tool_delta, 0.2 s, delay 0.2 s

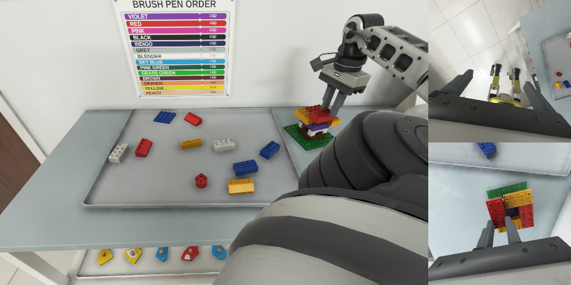R 337 322 527, 0 100 0, -33 0 95, 25. L -359 58 -6, 0 100 0, 60 0 80, 110. Base. Head -53 41. Camera 446, 0 65 76, 100 0 0

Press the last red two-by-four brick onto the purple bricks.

R499501510500500501498 L500500500 E500500
